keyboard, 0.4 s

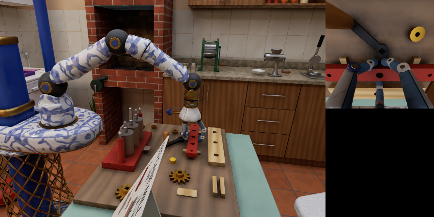R 120 454 850, 0 100 0, 65 0 76, 33, tips 0 -14 147, 11 6 148, -41 23 147. Base. Camera 496, 0 35 94, 100 -1 0

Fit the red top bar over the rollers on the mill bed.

> x6 thumb 0 5 0 index 2 1 -1 middle -3 2 -1
